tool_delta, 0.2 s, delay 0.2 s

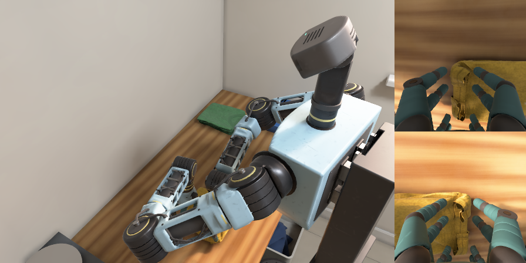R 26 932 604, -6 99 -9, -53 -10 -84, 46, tips 18 -31 131, 19 31 131, -19 31 131, -19 -31 131. L -82 932 672, -5 99 -9, 54 10 84, 45, tips 19 31 131, 19 -31 131, -19 -31 131, -19 31 131. Base. Camera 987, -3 63 77, 100 4 0

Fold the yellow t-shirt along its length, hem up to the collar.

R499498501499500500499t500500500i500500500m500500500r500500500 L498503501501500500499t500500500i500500500m500500500r500500500 B500500500
